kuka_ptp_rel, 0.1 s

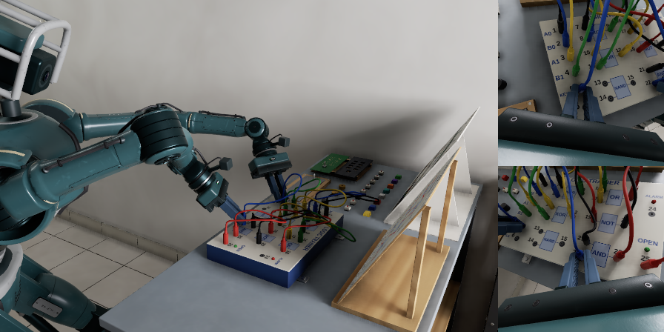R joints 114 11 -121 105 64 -75 117, 528 -55 65, 66 -20 -73, -30 -95 0, 11. L joints 89 16 -90 45 119 -61 -52, 665 38 65, 19 -60 -77, -96 -29 -1, 11. Torso joints 266. Base. Camera 314 -1067 600, 21 91 -36, 97 -23 0

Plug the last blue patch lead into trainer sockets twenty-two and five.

R: PTP_REL {A1 -0.02, A2 0.04, A3 0.02, A4 -0.01, A5 0.02, A6 0.05, A7 -0.07}
R: GRIP(0.2)
L: PTP_REL {A1 0.01, A2 -0.11, A3 -0.01, A4 -0.19, A5 0.02, A6 -0.12, A7 -0.03}
L: GRIP(0.4)
